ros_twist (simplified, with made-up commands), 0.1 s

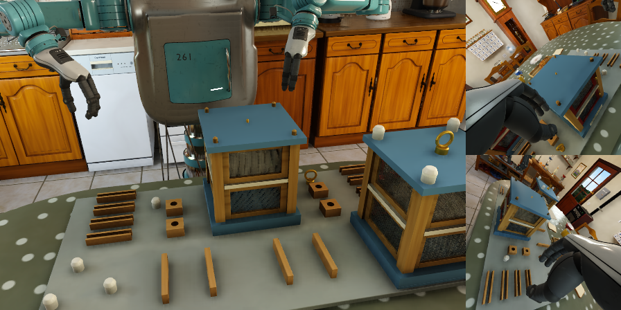R 443 -295 285, 0 0 -100, 64 77 0, 50, tips 15 14 124, 21 79 125, 4 79 125. L 397 199 292, -5 -13 -99, -94 33 0, 28, tips 15 -25 124, 21 -68 125, 4 -68 125. Base. Camera 1284 -89 591, -87 14 -48, 17 98 -3

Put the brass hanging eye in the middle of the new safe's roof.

right_twist: {linear: {x: 0.000, y: 0.000, z: 0.000}, angular: {x: 0.00, y: 0.00, z: 0.00}}
right_gripper: {position: 0.050}
right_thumb: {thumb_x: 0.000, thumb_y: 0.000, thumb_z: 0.000}
right_index: {index_x: 0.000, index_y: 0.000, index_z: 0.000}
right_middle: {middle_x: 0.000, middle_y: 0.000, middle_z: 0.000}
left_twist: {linear: {x: 0.000, y: 0.000, z: 0.000}, angular: {x: 0.00, y: 0.00, z: 0.00}}
left_gripper: {position: 0.028}
left_thumb: {thumb_x: 0.000, thumb_y: 0.000, thumb_z: 0.000}
left_index: {index_x: 0.000, index_y: 0.000, index_z: 0.000}
left_middle: {middle_x: 0.000, middle_y: 0.000, middle_z: 0.000}
cmd_vel: {linear: {x: 0.110, y: 0.135}, angular: {z: 0.00}}
